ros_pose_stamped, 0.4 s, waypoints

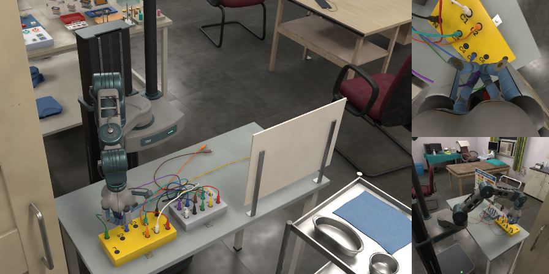R 523 -357 117, -6 5 -100, 0 -100 -5, 5, tips 0 -15 156, 9 0 155, 0 9 156, -15 0 155. Base. Camera 1520 -892 1289, -60 53 -60, 63 77 5
pose: {position: {x: 0.5229, y: -0.3566, z: 0.1172}, orientation: {x: -0.999, y: -0.002, z: 0.030, w: 0.026}}
gripper: {position: 0.0051}
thumb: {thumb_x: 0.0000, thumb_y: -0.0147, thumb_z: 0.1556}
index: {index_x: 0.0090, index_y: 0.0000, index_z: 0.1554}
middle: {middle_x: 0.0000, middle_y: 0.0093, middle_z: 0.1562}
ring: {ring_x: -0.0154, ring_y: 0.0000, ring_z: 0.1555}
base: {forward: 0.0000, left: 0.0000, turn_left: 0.000}

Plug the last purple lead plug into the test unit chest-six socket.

pose: {position: {x: 0.5320, y: -0.3596, z: 0.0858}, orientation: {x: -0.999, y: -0.002, z: 0.025, w: 0.022}}
gripper: {position: 0.0000}
thumb: {thumb_x: 0.0000, thumb_y: 0.0060, thumb_z: 0.1428}
index: {index_x: -0.0208, index_y: 0.0000, index_z: 0.1324}
middle: {middle_x: 0.0000, middle_y: -0.0225, middle_z: 0.1313}
ring: {ring_x: 0.0145, ring_y: 0.0000, ring_z: 0.1346}
base: {forward: 0.0000, left: 0.0001, turn_left: 0.000}
